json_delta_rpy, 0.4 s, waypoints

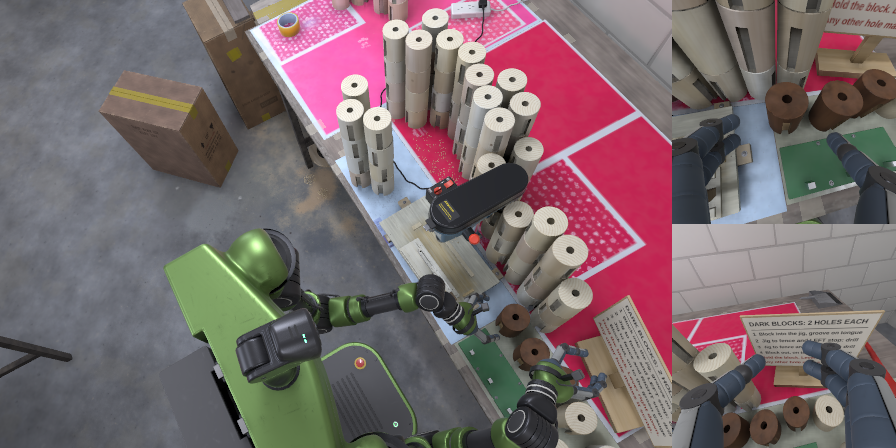R 584 -271 1143, 89 -16 -43, -18 -98 0, 39, tips 0 -28 146, 12 28 147, -12 28 147. L 530 -47 898, 67 -21 -71, -30 -95 -1, 92, tips 0 55 146, 12 -54 147, -12 -54 147. Base. Camera 153 -191 2319, 10 41 -91, 86 -49 -13

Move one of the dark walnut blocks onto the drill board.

{"right": {"position": {"x": -0.2, "y": 0.1, "z": 0.1}, "rotation": {"roll": -0.1, "pitch": 0.0, "yaw": 0.0}, "thumb": {"thumb_x": 0.0, "thumb_y": -0.2, "thumb_z": 0.0}, "index": {"index_x": 0.0, "index_y": -0.1, "index_z": 0.2}, "middle": {"middle_x": 0.0, "middle_y": -0.1, "middle_z": 0.2}}, "left": {"position": {"x": 6.1, "y": -8.3, "z": -0.4}, "rotation": {"roll": -0.3, "pitch": -0.2, "yaw": 0.0}, "thumb": {"thumb_x": 0.0, "thumb_y": -0.3, "thumb_z": -0.3}, "index": {"index_x": 0.0, "index_y": -0.3, "index_z": -0.4}, "middle": {"middle_x": 0.0, "middle_y": -0.3, "middle_z": -0.4}}}
